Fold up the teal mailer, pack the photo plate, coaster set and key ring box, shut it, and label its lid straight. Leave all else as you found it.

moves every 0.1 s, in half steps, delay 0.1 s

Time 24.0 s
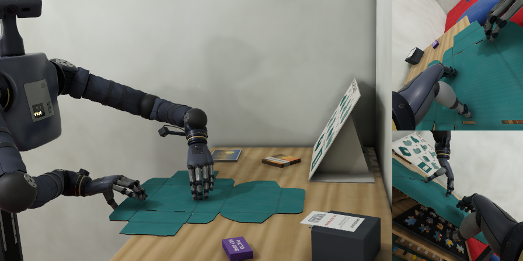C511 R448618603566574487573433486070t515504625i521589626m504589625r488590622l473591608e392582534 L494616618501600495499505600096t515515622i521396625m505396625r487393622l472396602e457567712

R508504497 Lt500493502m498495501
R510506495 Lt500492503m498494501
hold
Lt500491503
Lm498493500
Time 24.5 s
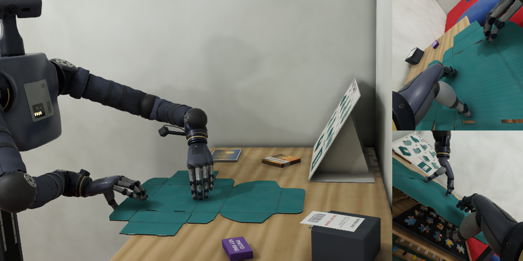C511 R448619603566574487573433486070t515504625i521589626m504589625r488590622l473591608e392582533 L494616618501600495499505600096t515514622i521396625m505395626r487393622l472396602e457567712

hold
R506500497500502502500 Lt500491503
R510486497500502504500
R514470497503500508500 Lm497493500
R516456495503500512500e515476489
R516450497503500516500e521472490 Lt500491503m497493500
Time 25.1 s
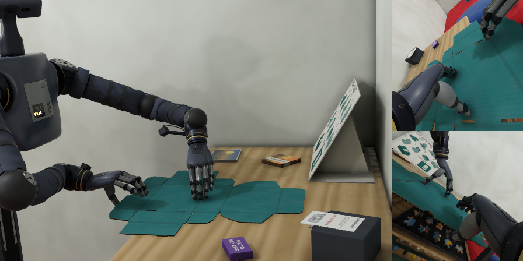C511 R449614603563577487575436485072t515502625i521589626m504590625r488590622l473591608e393581533 L493616618501600496499504600096t515513623i521396625m504394626r487393622l472396602e457567712

R524452496504500520500t500503500e521468490
R535454491504500526500t500505500e521462488 Lt500490503
R545462490507500530500t500507500e523456488 Lm501498500
R553470487507500531500t500508500 Lt500489503i501498499
R561478484507500533500t501508501 Li501497499m502500500
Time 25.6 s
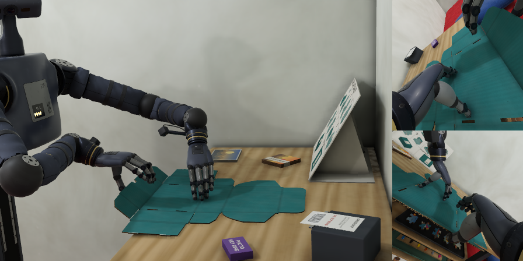C511 R455603601545589490587454483074t514501624i521589626m504590625r488590622l473591608e398572530 L494616618501600497499503600096t515513623i520396625m502389625r487393622l472396602e458567712

R563486484507502535500t501508501 Lm502501500
R563494484507502528500 Lt500489503m503502501
R561504484506500518500t501510501e516478501 Lm503503501
R557512485503500510500e512484501 Lt500488503m503504502
R551516487t501511500 Li500501500m503505502
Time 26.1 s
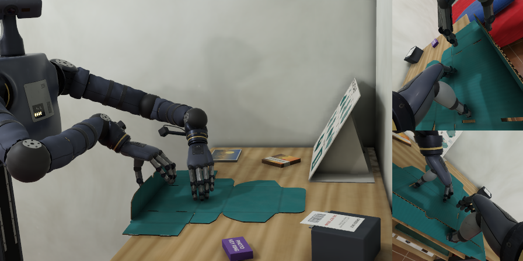C511 R468602598522597495595477481073t515501624i521589626m504590625r488590622l473591608e404563529 L494616618501600497498503600096t515514623i521393624m502389624r487393622l472396602e457567712

R543520488500500498500 Lm503506502
R537522489500500496500t501511500 Lt500487503m503507502
R525518492 Li500497499m504508502
R516512495 Lm504508503
Lt500486504i500496499m504509503
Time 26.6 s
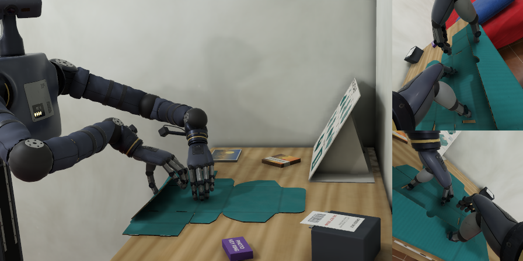C511 R475605596523597495595477481070t515504624i521589626m504590625r488590622l473591608e405563530 L494616618502600497498503600096t515514622i521396625m503389624r487393622l472396602e457567712

R508506497t500509501 Lt500486504m504510503
R486494501500500504500 Lt500486504m504511503
R461480508501500510500 Lt499486504i500501500m504512503
R438484506e489492487
R429498496502502500500t500502500i500498500m500497500r500497500l500498501e472500476 Lt499485504m504513503
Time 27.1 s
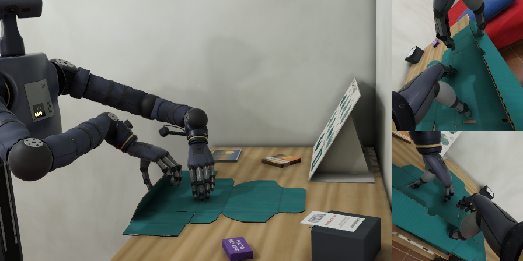C511 R469601598519598496596481481065t515510625i521589626m504590625r488590622l473591608e405563529 L494616618502600496498504600096t516513623i521394624m504390625r487393622l472396602e457567712

R438506476518500496500i501500500m500499500r500494500l500495501
R454506458538498499500t500506499i500496500m500497500l500495501 Lt498485504m504514502
R465504447554496499500t500507499i500496500m500497500r500496500l500497500 Lm503515502
R473504442562496498500t500508499i500494500m500496500r500497500l499500499 Lm503516502
R477504444562498496500t500509499i500493500m500495500r500496500l499499498 Lt498484504
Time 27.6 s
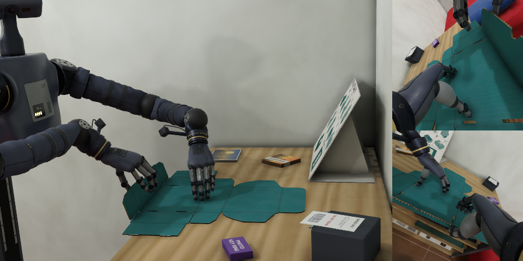C511 R454601590521594526596485477054t516516624i521585626m504586625r488584622l474582611e383561515 L494616617502600496498504600096t516514622i521395624m504391625r487393622l472396602e457567712

R479508448558502495500t500510499i500493500m500494500l499500498 Lt498483504m503516503
R484514457545508490500t500509498i500492499m500493499r500498500 Lt498483504
R487522469533516485500t499491501i500500499m500498500 Lt498482504m503517503
R490528475527518483500t499487501i500503500
R490528477525518484500t500489501 Lt498481504
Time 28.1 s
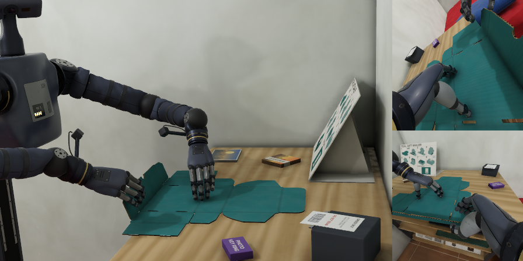C511 R449603580533573560593487465042t515521624i521577625m504579625r488580622l473582609e353553508 L494616617501600496498504600096t516514622i521395624m504391625r487393622l472396602e457567712

R490526479525520486500e461522510 Lm503518502
R490526479525518486500 Lm503519502
R495518486517512490500 Lt498480504
hold
Lm503520502
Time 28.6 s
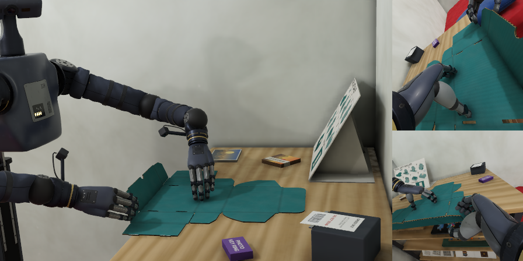C511 R446608576549556567585484450051t515514624i521580625m504579625r488580622l473582609e343559510 L494616617502600496498504600096t515514622i521395624m504391625r487393622l472396602e457567712

R506502499500500500500 Lt497479505m503520503
Lt497478505m503521503
hold
hold
Lt497478504m502522502
hold
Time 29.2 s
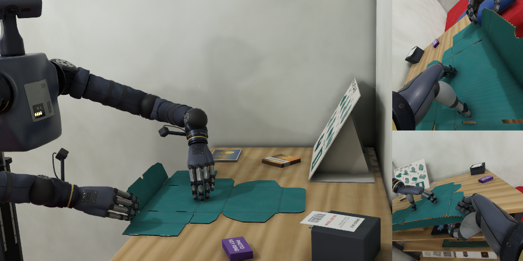C511 R446608576550556567585484450051t515514624i521580625m504579625r488580622l473582609e342559511 L494616617502600496498504600096t515513623i521395624m504391625r487393622l472396602e457567712

R504502502 Lm502523502
Lt498478504
hold
Lm502519502
Lt499478504
Lm501517502
hold
Lm501516502
Lm501516503
Lm501515503
Lt499479504m500515503
hold
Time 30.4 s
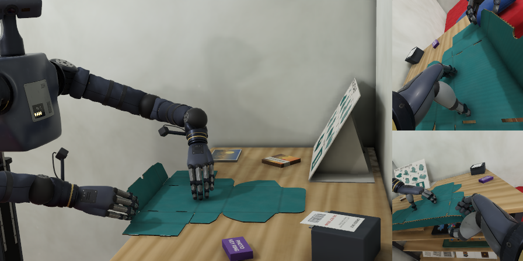C511 R446608576550556567585484450051t515514624i521580625m504579625r488580622l473582609e343559511 L494615618502600496498504600096t514511623i521395624m505396626r487393622l472396602e457567712

Lt500479504m500514502
Lt500480504m500513502
Lt500481504
Lt500482504m500512502
hold
Re489514507 Lt500483504
Re475530514 Lm500511502
Re472536519 Lm500510502
Re472536521 Lt501484504
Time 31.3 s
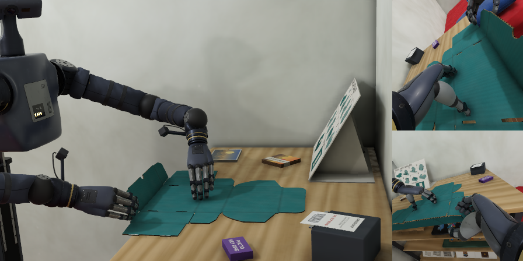C511 R446608576550556567585484450051t515514624i521580625m504579625r488580622l473582609e340562512 L494616618502600496499504600096t514511623i521395624m504396626r487393622l472396602e457567712

Re474534522 Lm500509502
Re474536524 Lt501485504
Re476536526 Lm500508501
Re476536526
Re478534528 Lt501486503m500507501
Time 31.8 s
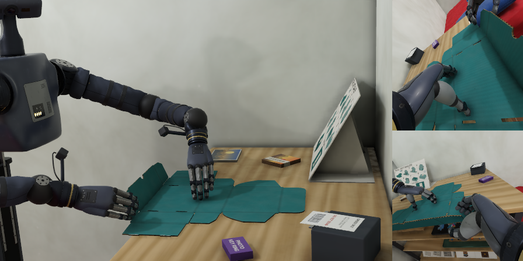C511 R446608576550556567585484450051t515514624i521580625m504579625r488580622l473582609e333572518 L494616618502600496499504600096t514511623i521395624m504396626r487393622l472396602e457567712

Re479536530 Lm500507502
Re481536532 Lt502486503
Re481536534 Lm500506502
Re481538538 Lt502486503
Re484540544 Lm500505502
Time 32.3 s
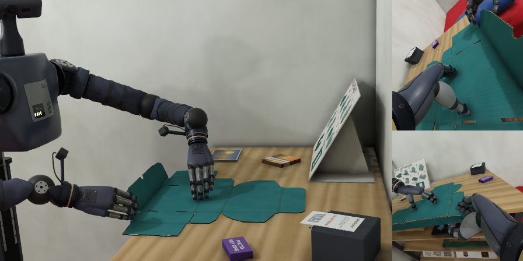C511 R446608576550556567585484450051t515514624i521580625m504579625r488580622l473582609e328581527 L494616618501600497499503600096t515511623i521395624m504396625r487393622l472396602e457567712

Re484542550 Lt502487503m499505502
Re485546556
Re488550563 Lm499504502
Re493552573 Lt502488503
Re498554583 Lt503488503
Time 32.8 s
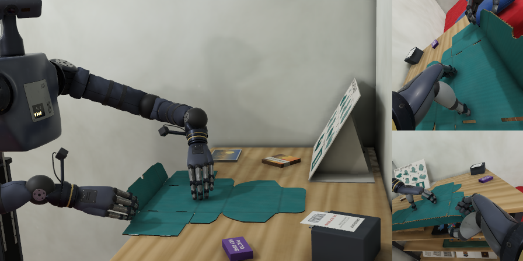C511 R446608576550556567585484450051t515514624i521580625m504579625r488580622l473582609e324593541 L494616618501600497499503600096t514511623i521395624m504395625r487393622l472396602e457567712

Re502554592 L499540506504500504500m500503502
Re506536566
Lt503489503
Lm499503502
Lt503490502
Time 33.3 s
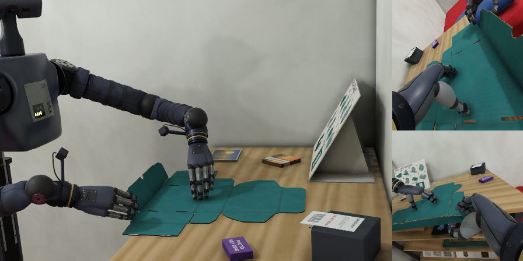C511 R446608576550556567585484450051t515514624i521580625m504579625r488580622l473582609e324604558 L494615618502600497499503600096t515510624i521395624m504395626r487393622l472396602e457567712

Lt503491502m499502501
R512502497500498500500
R533498491502494502500
R553492483503490506500 Lt503491502m500501501
R560490480503488506500 Lt504492502
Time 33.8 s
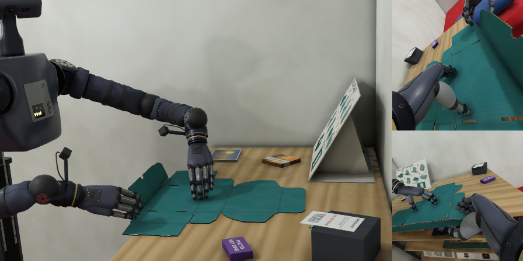C511 R450607575547555569587485453051t515514624i521580625m504579625r488580622l473582609e327604555 L494616618502600497499503600096t514511623i521395624m504395625r487393622l472396602e457567712

R561490484503488506500
R562494492503486506500t500502500 Lm499500501
R560496502503486506500 Lt504493502
R557496513503484506500t500504500 Lt504494501
R553496525502484504500e568502496 Lt504495501m499499502
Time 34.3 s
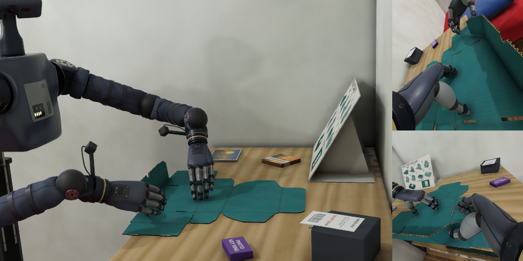C511 R465604574535556575593491464053t514512624i521580625m504579625r488580622l473582609e347603544 L494616618502600497499503600096t515511623i521395624m504395625r487393622l472396602e457567712

R543496536500484500500t501504500e559504507
R532496545498484496500
R515494549497490492500t502503500 Lt504496501m499498501
R497494553497496488500
R485498552497498486500
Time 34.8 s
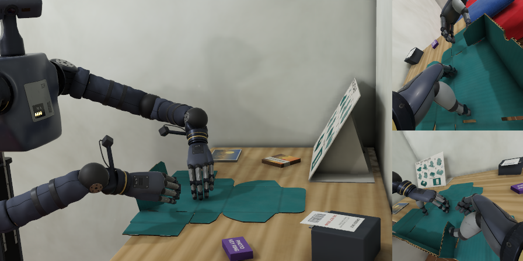C511 R471602586526556579596487477049t514516624i521580625m504579625r488580622l473582609e360603545 L494615618502600496500504600096t515511623i521395624m504395626r487393622l472396602e457567712

R480502548499500488500 Lt504497500m499497500
R476508542499500490500t501500501 Lm499497501
R475512536499500492500t501499501
R475516530499500494500 Lt504497501
R478518522499500494500t501498500 Lt506496501
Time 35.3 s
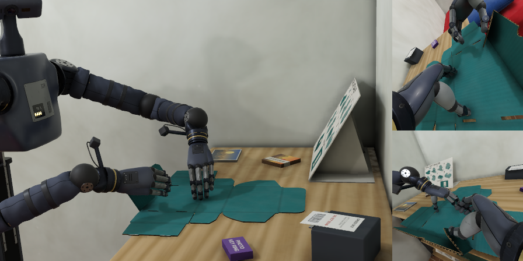C511 R464603598532554578595476478048t515517625i521580625m504579625r488580622l473582609e352607552 L494615618502600497500503600096t515511622i521395624m504394626r487393622l472396602e457567712

Rt501498500 Lt504496501
R501506494500500502500t500497500m500501500l500501500 Lm498496500
R507498465503504506500t500496500
R507494441505510506500t499495500i500501500m500501500r500501500l500501500
R508492433505512508500t499496499l500501500
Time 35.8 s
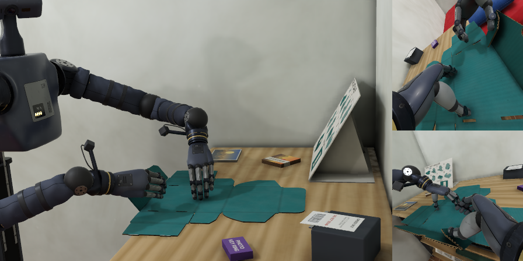C511 R462603595534554577594476475051t516514625i521580625m504580625r488580622l473583609e347607552 L494615618501600497500503600096t515511622i521395624m504394625r487393622l472396602e457567712

R508494433505510508500t499496499i500502500m500501500r500502500l500501500 Lt505496501
R508492435505510508500t499498499l500501500
R508492433505512508500m500502500l500501500e495490484 L498532502
R508494433505512508500t500501500i500501500r500501500l500501500 L500504502502496504500m498496500
R514494436507510513500t500496501i500506500m500506500r500506500l501503500 L500478500502490504500
